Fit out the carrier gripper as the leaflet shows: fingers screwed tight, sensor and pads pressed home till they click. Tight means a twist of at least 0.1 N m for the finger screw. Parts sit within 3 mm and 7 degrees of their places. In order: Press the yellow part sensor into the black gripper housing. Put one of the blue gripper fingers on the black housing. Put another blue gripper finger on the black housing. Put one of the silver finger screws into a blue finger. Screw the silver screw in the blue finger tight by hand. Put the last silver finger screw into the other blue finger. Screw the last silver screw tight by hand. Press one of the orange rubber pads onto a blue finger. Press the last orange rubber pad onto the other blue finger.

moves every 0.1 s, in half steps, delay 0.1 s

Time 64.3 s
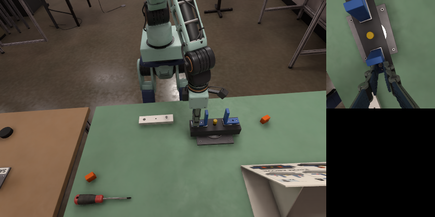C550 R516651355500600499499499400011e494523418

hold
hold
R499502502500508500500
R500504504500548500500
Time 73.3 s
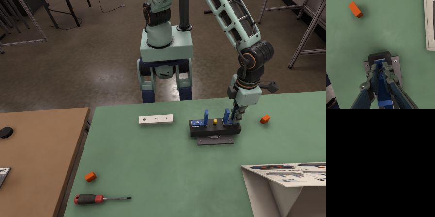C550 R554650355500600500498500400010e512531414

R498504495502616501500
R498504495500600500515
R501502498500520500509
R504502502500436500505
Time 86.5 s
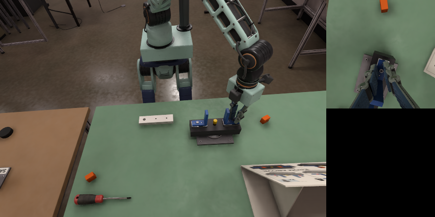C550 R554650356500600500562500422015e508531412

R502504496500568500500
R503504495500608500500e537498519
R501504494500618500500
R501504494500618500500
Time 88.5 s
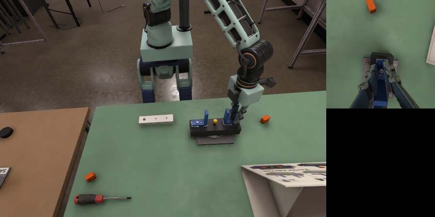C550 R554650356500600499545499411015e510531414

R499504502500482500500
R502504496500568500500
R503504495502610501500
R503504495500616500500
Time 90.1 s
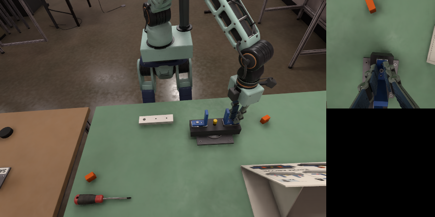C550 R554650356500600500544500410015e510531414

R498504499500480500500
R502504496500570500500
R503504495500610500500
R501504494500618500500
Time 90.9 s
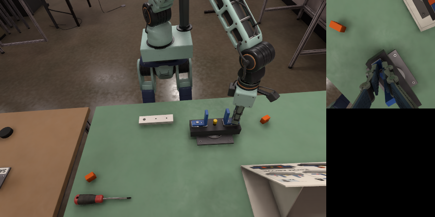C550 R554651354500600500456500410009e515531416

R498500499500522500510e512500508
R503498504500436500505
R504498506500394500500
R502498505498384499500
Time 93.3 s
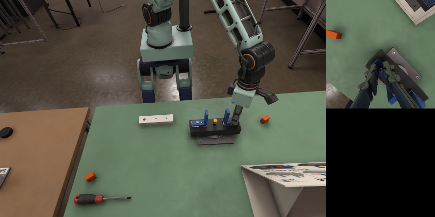C550 R554650354500600500461500408015e517531417

R499500506500386500500
R499502506500384500500
R497504505500386500500e475502487
R497504505500402500485
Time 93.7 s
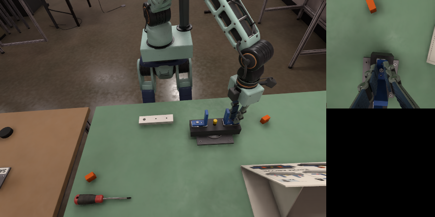C550 R554650356500600500554500416015e509531413

R499504502500482500500
R502504496500568500500
R503504495500610500500
R501504494501618498500
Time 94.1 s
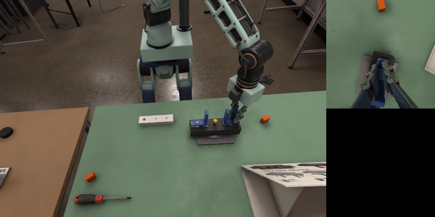C550 R554651355500600500531500405009e511531414

R499504493501618498500
R499504493500616500500
R498504495502618501500
R497502496502604501515
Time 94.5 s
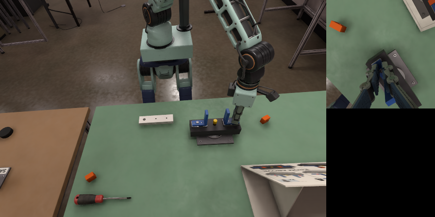C550 R554651354500600500446500416009e517531417

R500500500499520502510
R503498504499434502505
R502498505500394500500
R500498504500388500500
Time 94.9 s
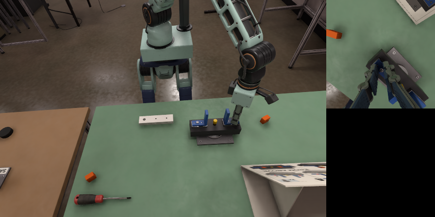C550 R554650354499600500460500408015e517531417

R499500506500384500500e474498489
R499502506500386500500
R497504505500386500500
R497504505500400500485
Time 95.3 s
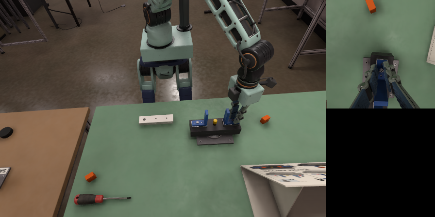C550 R554650356500600500554500416015e509531413

R499504502500482500500
R502504496501568498500
R503504495501608498500
R501504494500618500500
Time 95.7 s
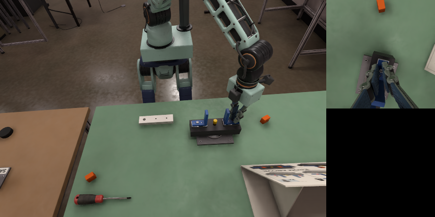C550 R554651355501600500531500405009e510531414

R501504494502620501500
R499504493502618501500
R496504494500618500500
R496502495500602500514
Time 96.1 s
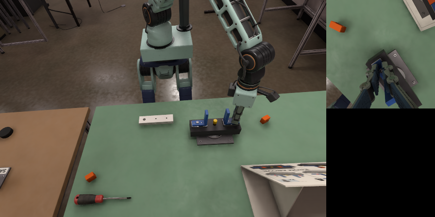C550 R554651354500600500447500415009e517531417

R498500499500522500510e513500509
R503498504499434502505
R504498505497394501500
R502498505500386500500
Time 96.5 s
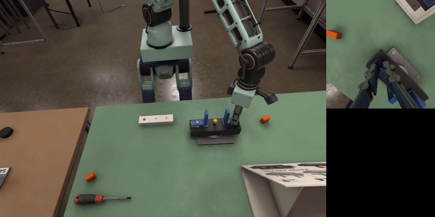C550 R554650354500600500471500404015e516531417

R499500506500386500500
R499502506500384500500
R499504506500384500500
R495504504500402500485
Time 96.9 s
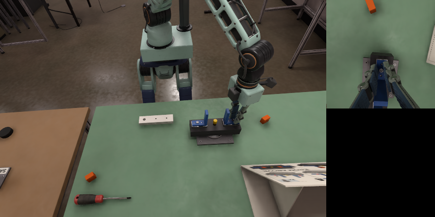C550 R554650356500600500554500416015e509531413

R497504501500482500500
R502504496500568500500
R503504495500610500500
R503504495501618498500
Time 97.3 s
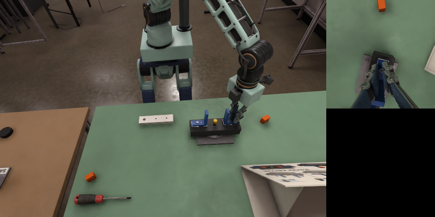C550 R554651355500600500531500405010e511531414

R501504494501618498500
R499504493500618500500
R498504495500620500500
R498504495500612500500
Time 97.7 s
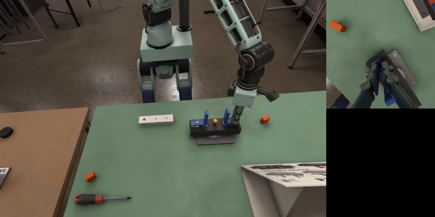C550 R554651354500600500456500410009e515531416

R499504497500568500500
R501504498500526500500
hold
hold
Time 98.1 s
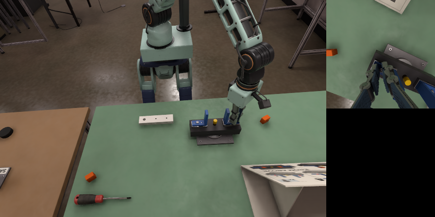C550 R553651354500600500423500436009e519532418

R504500502500452500514e496498498
R504498505500404500506
R504496506500386500500
R502498505500386500500
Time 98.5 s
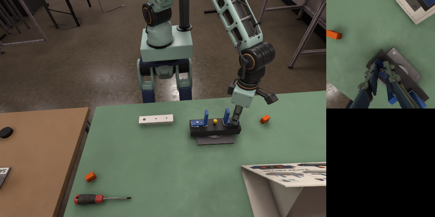C550 R554650354500600500460500408015e517531417

R499500506500384500500
R499502506500386500500
R497504505500386500500
R495504504500402500485
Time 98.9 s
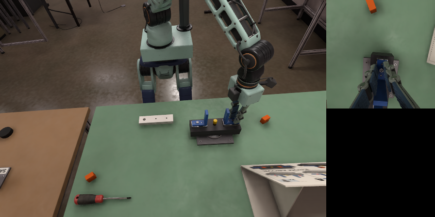C550 R554650356500600500545500411015e511531414

R500504500500482500500
R502504496500568500500
R505504496500608500500
R504504493500616500500
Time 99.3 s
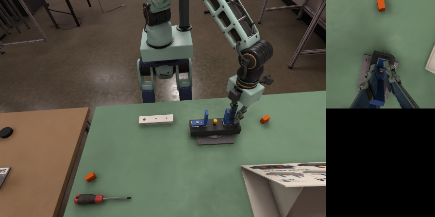C550 R554650355500600500531500405012e511531414

R502504492500618500500
R499504493500616500500
R498504495500618500500e537502521
R498502495500600500510
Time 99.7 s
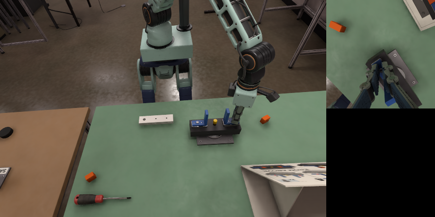C550 R554651354500600500455500411009e515531416

R500500500500518500500
R503498504498434499505
R501498503497394501500
R502498505499384502500
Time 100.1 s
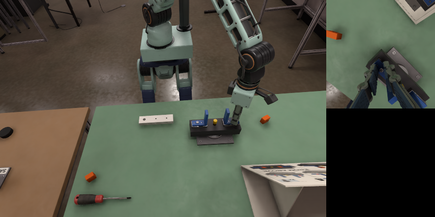C550 R554650354500600500470500405015e516531417

R501500507500384500500
R499502506500386500500
R497504505500386500500
R497504505500402500485
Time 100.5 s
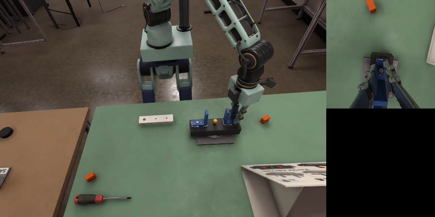C550 R554650356500600500545500411015e511531414

R497504501500482500500
R500504496500568500500
R503504495500610500500
R501504494500618500500
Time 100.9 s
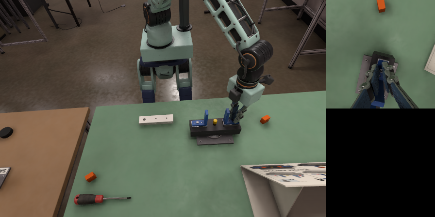C550 R554651356500600500541500409010e509531413

R499504493500618500500
R499504493500618500500e537502516
R496504494500618500500
R496502495500604500515
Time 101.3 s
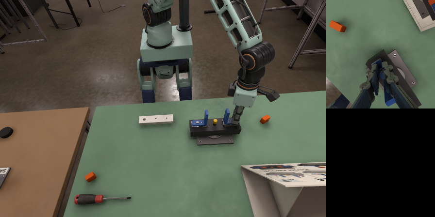C550 R554651354500600500456500410009e516531416

R498500499500522500510
R503498504500434500505
R503498504500394500500
R502498505500386500500
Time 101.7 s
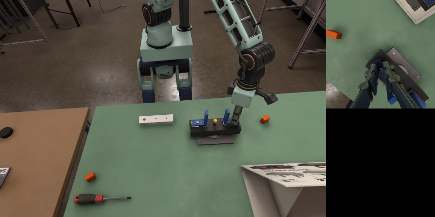C550 R554650354500600500461500408015e517531417

R501500507498386499500
R499502506498384499500
R497502505500386500500e475502487
R497504505500402500485
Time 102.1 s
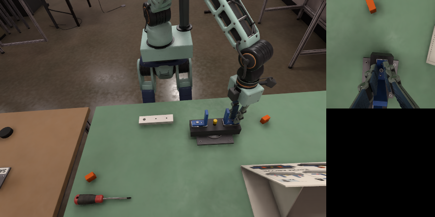C550 R554650356500600500545500411015e510531414

R499504502500482500500
R500504496500568500500
R503504495502608501500
R501504494500618500500
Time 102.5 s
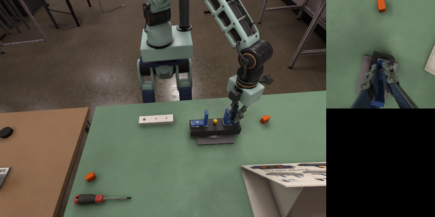C550 R554651356500600500542500409010e510531413

R499504493500620500500
R499504493500618500500
R498504495500620500500
R498504495500612500500
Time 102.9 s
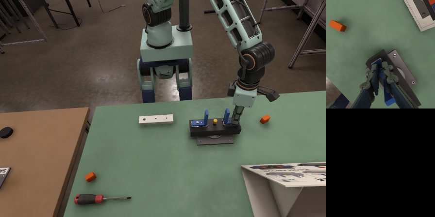C550 R554650354500600500457500410009e516531416

R497504496500570500500
R501504498500526500500
hold
hold
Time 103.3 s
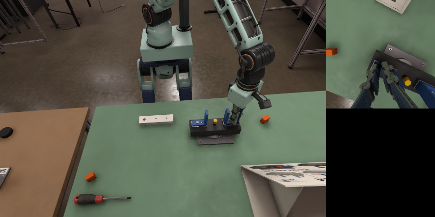C550 R553651354500600500424500435009e519532418

R501504498500504500515
R501504498500502500509
hold
hold
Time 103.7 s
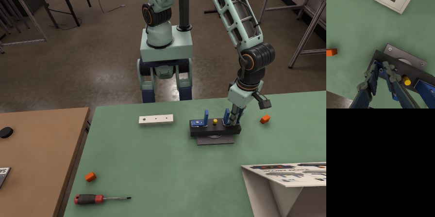C550 R553650354500600500424500435017e519532418

hold
hold
R504502502500454500500
R504500505500406500500
R504502506500388500500e476496490
